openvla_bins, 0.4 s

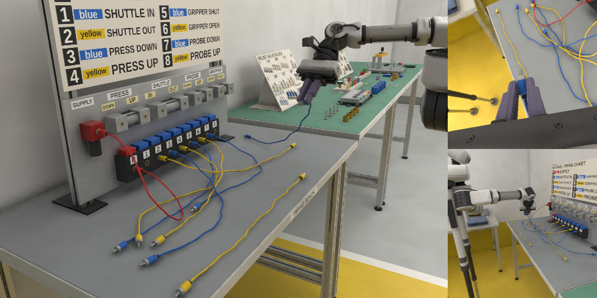R 223 -138 1065, -47 85 -24, -72 -21 66, 14. Base. Camera 488, -3 -94 -33

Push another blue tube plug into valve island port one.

66 139 105 130 169 143 0 128 128 128
